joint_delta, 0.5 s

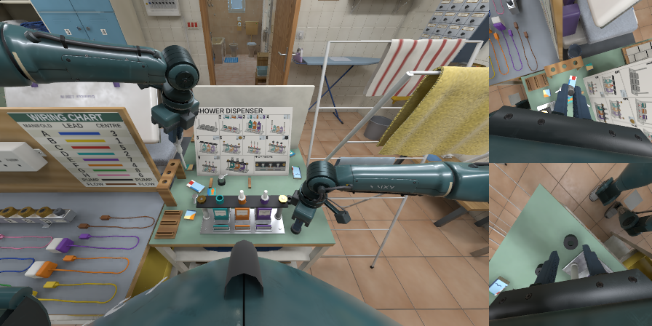R joints 80 49 -105 119 -107 74 17, 365 -179 70, 0 0 -100, -83 56 0, 46. L joints 118 30 -115 96 91 -91 120, 515 204 290, 21 37 -90, 87 -50 0, 11. Torso joints 452. Base. Head 0 44. Camera 112 0 565, 72 0 -69, 0 -100 0

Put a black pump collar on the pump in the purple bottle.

R522496476500509486173500 L515394541599572482695497 B500500500
